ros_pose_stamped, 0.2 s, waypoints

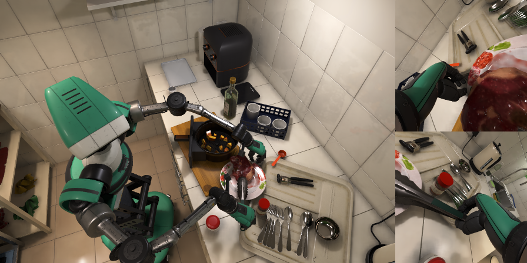R 640 -200 96, 0 -10 -100, 99 -15 1, 9, tips 15 33 124, 23 57 125, 6 57 124, -10 43 56, -22 42 51. L 729 138 36, -1 0 -100, -99 10 1, 10, tips 15 -35 125, 21 -59 126, 4 -59 125, -12 -60 121, -27 -62 109. Base. Camera 509 -565 1123, -6 63 -77, 100 6 -4
right_pose: {position: {x: 0.6398, y: -0.1999, z: 0.0955}, orientation: {x: 0.757, y: 0.652, z: -0.032, w: 0.036}}
right_gripper: {position: 0.0092}
right_thumb: {thumb_x: 0.0155, thumb_y: 0.0328, thumb_z: 0.1237}
right_index: {index_x: 0.0230, index_y: 0.0573, index_z: 0.1245}
right_middle: {middle_x: 0.0057, middle_y: 0.0568, middle_z: 0.1237}
right_ring: {ring_x: -0.0097, ring_y: 0.0430, ring_z: 0.0556}
right_little: {little_x: -0.0220, little_y: 0.0418, little_z: 0.0508}
left_pose: {position: {x: 0.7287, y: 0.1376, z: 0.0355}, orientation: {x: 0.670, y: -0.742, z: -0.005, w: 0.005}}
left_gripper: {position: 0.0095}
left_thumb: {thumb_x: 0.0148, thumb_y: -0.0346, thumb_z: 0.1245}
left_index: {index_x: 0.0208, index_y: -0.0593, index_z: 0.1256}
left_middle: {middle_x: 0.0042, middle_y: -0.0590, middle_z: 0.1251}
left_ring: {ring_x: -0.0123, ring_y: -0.0600, ring_z: 0.1214}
left_little: {little_x: -0.0275, little_y: -0.0618, little_z: 0.1093}
base: {forward: 0.0000, left: 0.0000, turn_left: 0.000}

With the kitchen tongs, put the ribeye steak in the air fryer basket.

right_pose: {position: {x: 0.6398, y: -0.1998, z: 0.0943}, orientation: {x: 0.759, y: 0.649, z: -0.042, w: 0.026}}
right_gripper: {position: 0.0000}
right_thumb: {thumb_x: 0.0186, thumb_y: 0.0473, thumb_z: 0.1186}
right_index: {index_x: 0.0216, index_y: 0.0484, index_z: 0.1214}
right_middle: {middle_x: 0.0054, middle_y: 0.0514, middle_z: 0.1207}
right_ring: {ring_x: -0.0098, ring_y: 0.0432, ring_z: 0.0554}
right_little: {little_x: -0.0217, little_y: 0.0418, little_z: 0.0508}
left_gripper: {position: 0.0094}
left_thumb: {thumb_x: 0.0148, thumb_y: -0.0344, thumb_z: 0.1245}
left_index: {index_x: 0.0209, index_y: -0.0588, index_z: 0.1258}
left_middle: {middle_x: 0.0042, middle_y: -0.0592, middle_z: 0.1252}
left_ring: {ring_x: -0.0123, ring_y: -0.0599, ring_z: 0.1215}
left_little: {little_x: -0.0275, little_y: -0.0617, little_z: 0.1093}
